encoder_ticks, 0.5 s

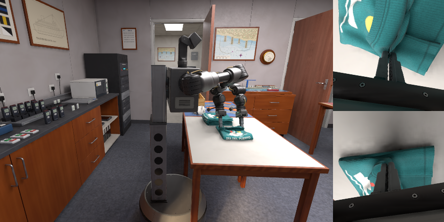R joints 101 -23 -119 99 -73 11 36, 365 23 48, 5 -30 -95, 12 95 -29, 2. L joints 89 16 -109 91 -47 8 -19, 524 9 47, -4 -43 -90, 9 90 -43, 5. Torso joints 693. Base. Camera -115 -1183 509, 5 96 -27, 100 -5 0
3196,1782,697,3177,1223,2178,2455,2,3062,2227,807,3083,1519,2136,1829,5,693,0,0,2048

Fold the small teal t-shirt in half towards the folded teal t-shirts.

3194,1782,693,3169,1224,2178,2447,4,3060,2223,806,3069,1520,2142,1822,3,693,0,0,2048
